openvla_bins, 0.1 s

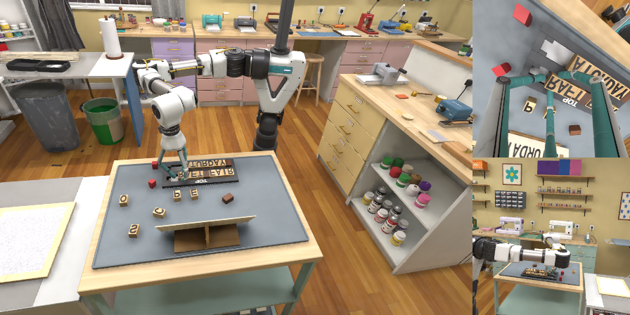R -215 68 987, 0 76 65, 98 -12 13, 34, tips 0 -21 198, 23 10 199, -22 9 199. Base. Camera 721, 6 -77 -63

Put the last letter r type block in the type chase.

128 127 128 128 128 128 71 128 123 128 132 131 128 123 130 128 128 128 128
